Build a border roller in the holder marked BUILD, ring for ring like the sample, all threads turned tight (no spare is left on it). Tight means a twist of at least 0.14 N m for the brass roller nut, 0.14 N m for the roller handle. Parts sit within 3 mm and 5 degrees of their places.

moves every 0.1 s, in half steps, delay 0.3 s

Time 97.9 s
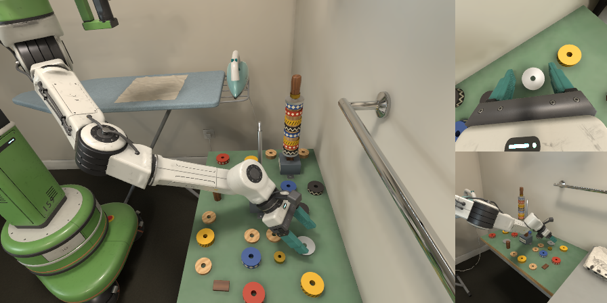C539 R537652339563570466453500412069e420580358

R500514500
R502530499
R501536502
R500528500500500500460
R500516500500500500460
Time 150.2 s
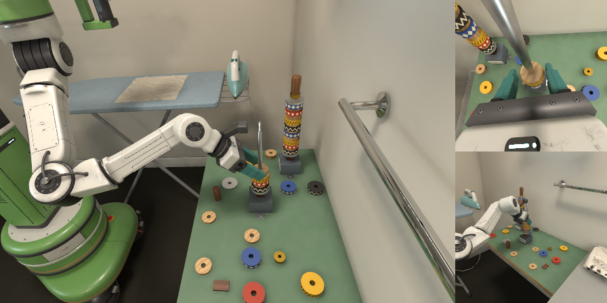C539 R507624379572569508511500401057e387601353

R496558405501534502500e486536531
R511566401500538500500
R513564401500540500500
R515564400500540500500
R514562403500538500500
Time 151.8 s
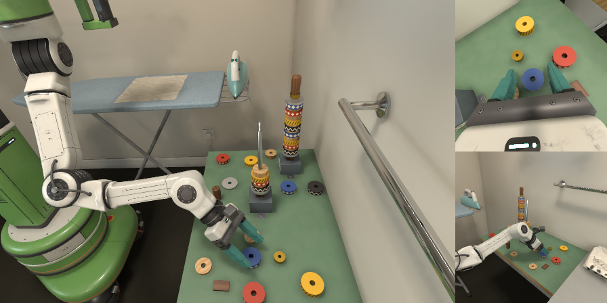C539 R501652332563569466452500412065e380615364

R500518500500500500460
R498508501500500500460
hold
R500500500
R500500500500500500460
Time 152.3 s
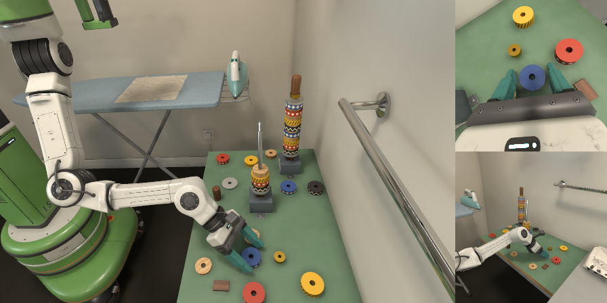C539 R501659332563570466452500412065e380617367

R500500500500500500460
R500500500500500500490
R500500500500500500490
R500500500500500500490
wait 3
R501462502
R502424506500496500500
R504398513500490500500
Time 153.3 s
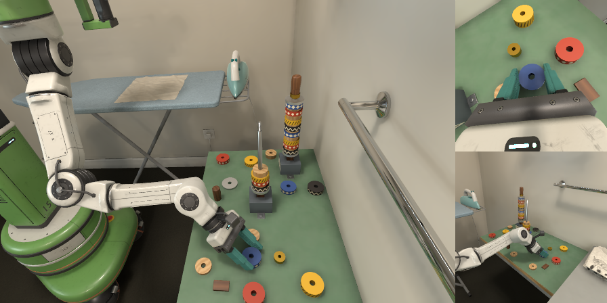C539 R501660332563570466452500412050e380617367

R507396525500486500500
R510394535500482500500
R511394538500478500500e506456461
R510394541500476500500
R510396541500476500500
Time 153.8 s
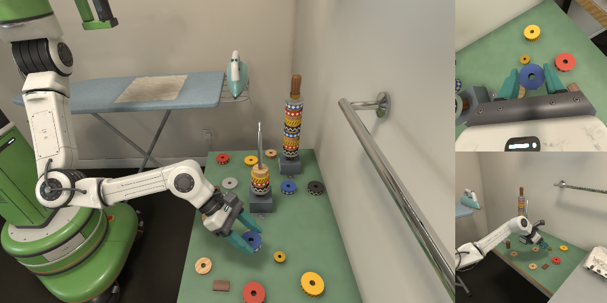C539 R502641335565569469458500409050e380611360

R511394540500476500500
R511394540502476499500
R510396541502478499500
R509396539500478500500
R510396543500476500500
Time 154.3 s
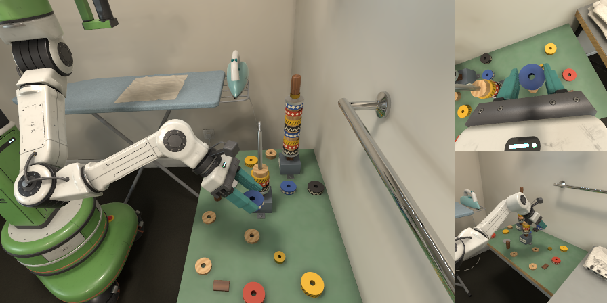C539 R504613346570569483477499403050e382597349

R511398547500476500500
R512412557500478500500
R515428568500482500500
R518452578502486499500
R520476578500490500500
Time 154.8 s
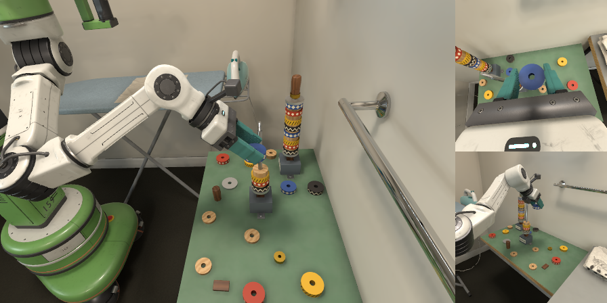C539 R507589356572569497496500400050e388579341

R517502566500494500500
R512518549500496500500
R506530527
R503536510
R500536500
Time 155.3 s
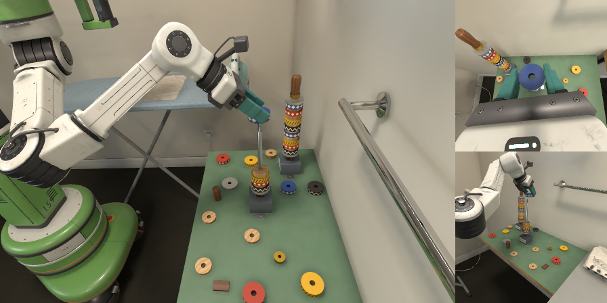C539 R512576376571570507510500400050e398572342

R499532498
R499520498
R500506500
hold
hold
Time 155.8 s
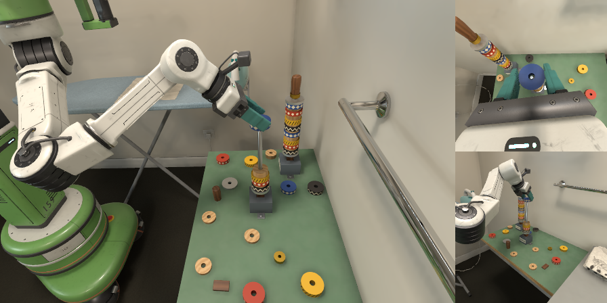C539 R512584380571570508511500401050e398578344

hold
R498502501
R498508501
R498520501
R498536501
R500564500
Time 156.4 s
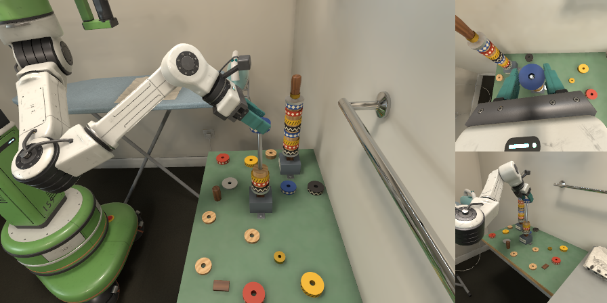C539 R512585380571570508511500401050e398579344

R500588500
R500604500
R498606501
R498592501
R500570500500500500515
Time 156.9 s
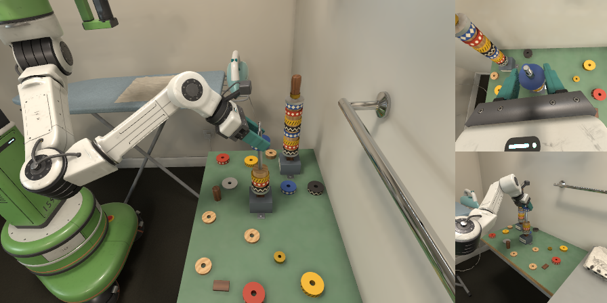C539 R512602380571570508511500401050e395587347

R500538500
hold
hold
hold
hold
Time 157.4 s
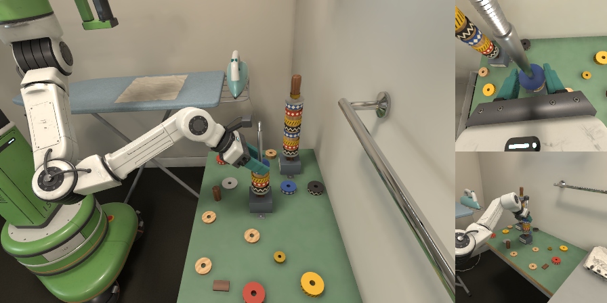C539 R512620380571570508511500401051e390599353

hold
hold
R467496495
R435496489500500500492
R421508477501502502500
R432528465501504504500
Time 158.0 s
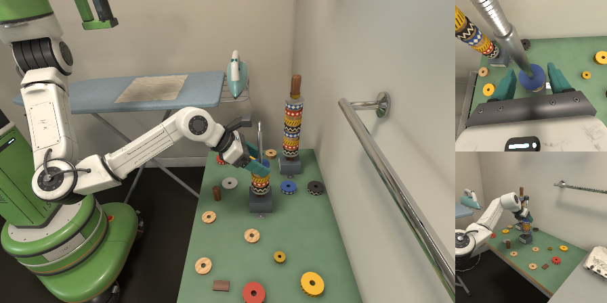C539 R512620380571570508511500401065e390599353

R464552452500508506500
R496568441500510508500
R516578437501510510500
R518578439499512511500e517488493
R518576439498512509500e523486492
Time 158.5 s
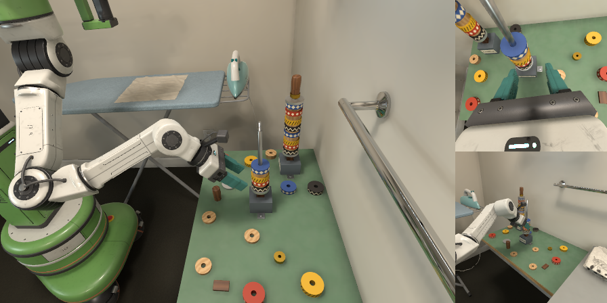C539 R497627371570572505507500400057e374603352

R517572437498512509500
R516564446500510508500
R513550459500508506500
R506528476
hold
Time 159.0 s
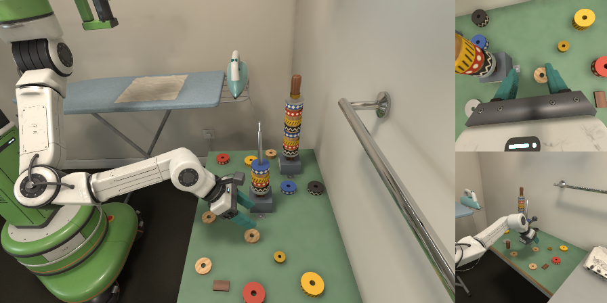C539 R502647354563578498497500400057e379602352

R500500500
hold
hold
hold
R498514501
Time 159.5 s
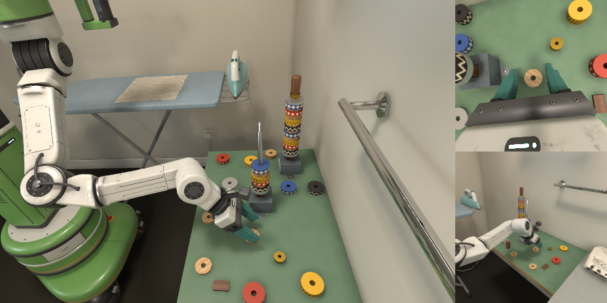C539 R503653350562579496494500400057e382602352

R498530501
R498534501
R498528499500500500460e501502502
R498518499500500500460e501496498
R499508498500500500460
R501500502
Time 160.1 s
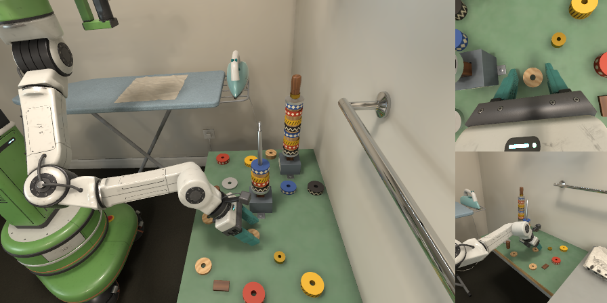C539 R503657350561579496494500400057e382604354

hold
hold
hold
hold
hold
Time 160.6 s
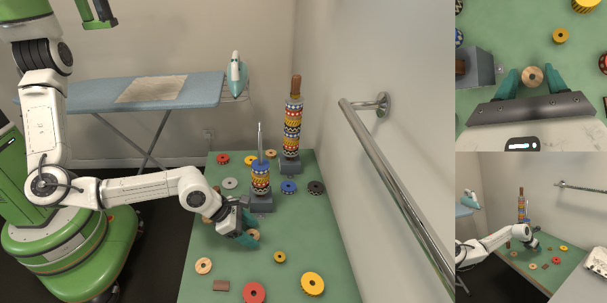C539 R503660350562579496494500400057e382604354

R500500500500500500460
R500500500500500500460
R500500500500500500490
R500500500500500500490
R500500500500500500490
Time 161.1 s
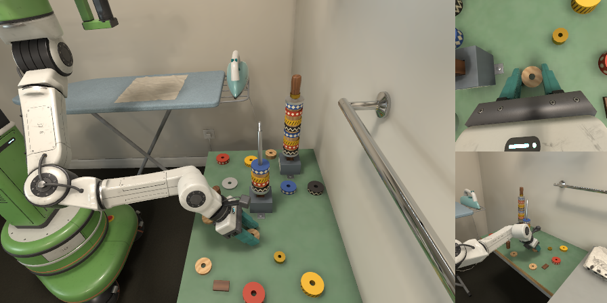C539 R503660350562579496494500400042e382604354

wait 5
R501464502
R501424502
R502398506500498500500
R503394512500494500500
R504388515500494500500
R505388517501494502500
R505390519501492502500
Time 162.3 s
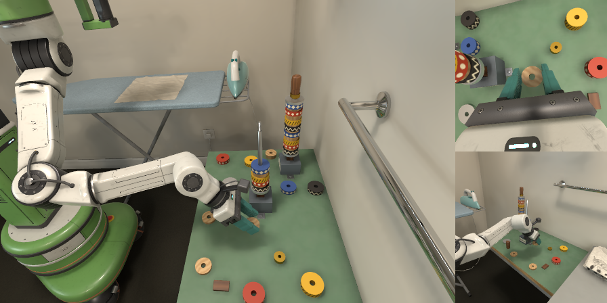C539 R503644351562579497495500400042e381598350

R505390517500492500500
R505388517500492500500
R507388517500492500500
R507390517500492500500
R505390519502494499500
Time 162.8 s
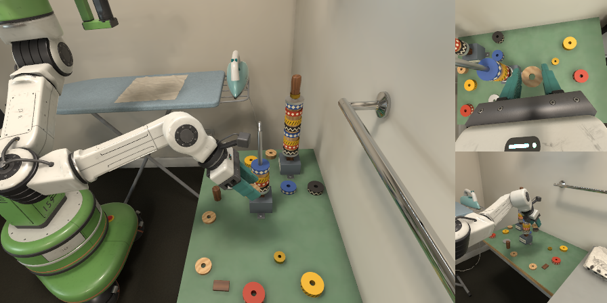C539 R504615355561579501501500400042e384582341

R507392525500494500500
R510398535500494500500
R516420549500494500500
R522444564500494500500
R525472572
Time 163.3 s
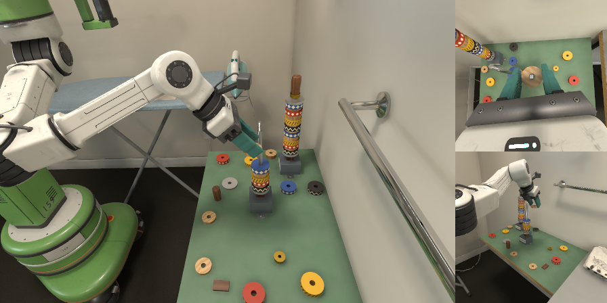C539 R506586361561579504507500400042e389564337

R522494571
R516516548
R509530524502498499500
R502536508
R501534502
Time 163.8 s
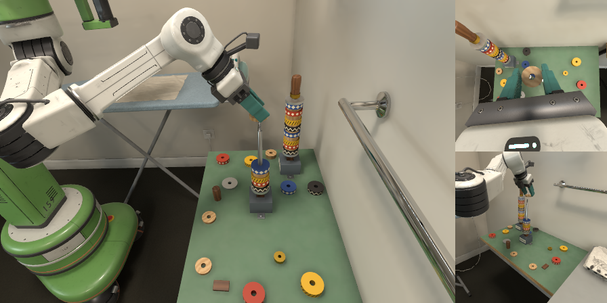C539 R512576378561579506511500401042e401556339

R500520500
hold
hold
R498502499
R496506499
